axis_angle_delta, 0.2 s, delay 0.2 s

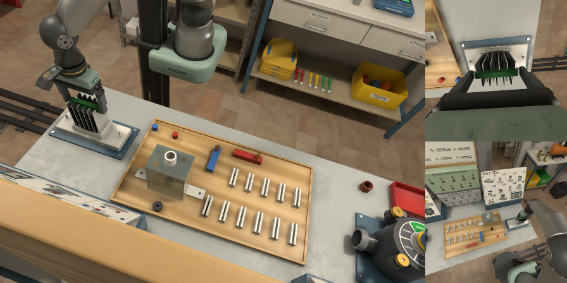R -134 -457 142, 1 0 -100, -100 2 -1, 104. Base. Camera 296 -895 757, -7 59 -81, 95 28 13

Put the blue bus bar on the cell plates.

position: 0.9 0.0 3.6; rotation: -0.04 0.01 -1.00 1.7
base: 0.0 0.0 0.0
